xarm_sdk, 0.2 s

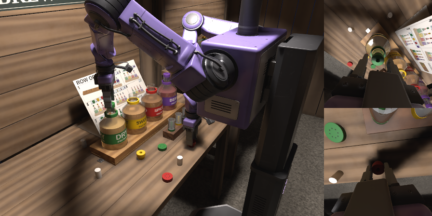R 232 -11 33, -1 0 -100, 9 -100 0, 36. L 497 208 244, 1 0 -100, 61 -79 0, 56. Base. Camera -190 795 671, 52 -72 -46, -81 -58 -1
right.set_servo_cartesian([231.9, -11.4, 33.4, -179.8, 0.3, 5.4])
right.set_gripper_position(327)
left.set_servo_cartesian([497.5, 207.7, 244.1, 179.8, -0.4, 37.6])
left.set_gripper_position(508)
base.move(0.0, 0.0, 0.0)

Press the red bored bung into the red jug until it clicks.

right.set_servo_cartesian([232.0, -11.4, 32.3, -179.8, 0.3, 5.3])
right.set_gripper_position(237)
left.set_servo_cartesian([497.6, 207.8, 252.9, 179.9, -0.4, 37.6])
